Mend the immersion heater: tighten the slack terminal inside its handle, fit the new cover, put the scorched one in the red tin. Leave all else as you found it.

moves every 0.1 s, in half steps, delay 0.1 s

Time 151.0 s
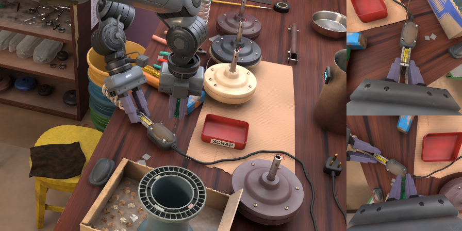C542 R518672442500600501600500503013e466569400 L497694459543577453426500432025e474607564

R500506498498436498500
R500506498500476498500
hold
hold
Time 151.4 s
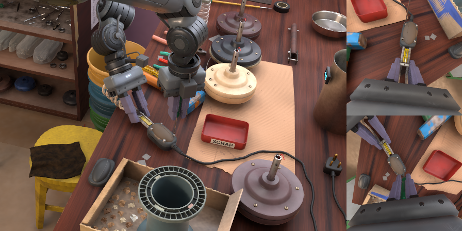C542 R518672442499600501592500540013e466569400 L497694459544577453426500432025e474607564

R500500498
R500494498498506498500
R500494500498544500500
R500496502500586500500
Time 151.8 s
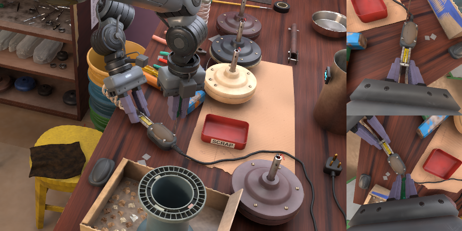C542 R518672441500600500594500534013e465569399 L497694459544577453426500432025e474607564

R500500500500604500500
R500500500500608500500
R500500500500608500500
R500500500500606500500
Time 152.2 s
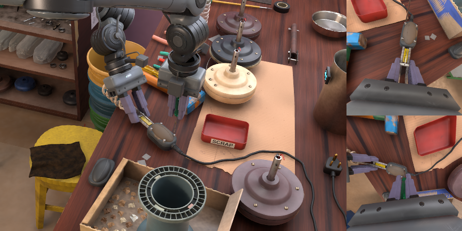C542 R518671442500600500585500447013e466576397 L497694459544577453426500432025e474607564

R500500500500606500500e501514496
R500500500500608500500e500502498
R500500500500608500500e500502498
R500500500500608500500e500504498
